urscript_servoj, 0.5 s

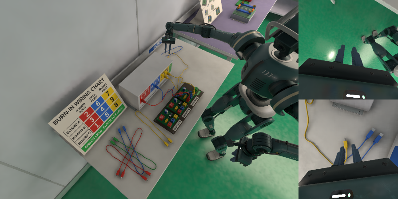R joints 50 66 -43 36 100 -92 -108, 429 -598 67, 14 45 -88, 95 -31 0, 22. L joints -26 104 30 115 103 -83 -7, 382 375 228, 7 -5 -100, -64 -77 -1, 22. Torso joints 417. Base. Camera 833 524 1055, -12 -55 -82, -98 21 1
servoj([0.8649, 1.1438, -0.7424, 0.6331, 1.7432, -1.6023, -1.8917]) # right
rq_move(204) # right
servoj([-0.4534, 1.8198, 0.5317, 2.0155, 1.8050, -1.4514, -0.1307]) # left
rq_move(203) # left
set_torso([0.417])
set_base([0.000, 0.000, 0.0000])

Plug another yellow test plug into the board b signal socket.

servoj([0.7246, 1.1979, -0.8030, 0.7826, 1.8976, -1.4478, -1.8117]) # right
servoj([-0.4532, 1.8210, 0.5323, 2.0145, 1.8064, -1.4518, -0.1311]) # left
set_base([0.000, 0.000, -0.0001])
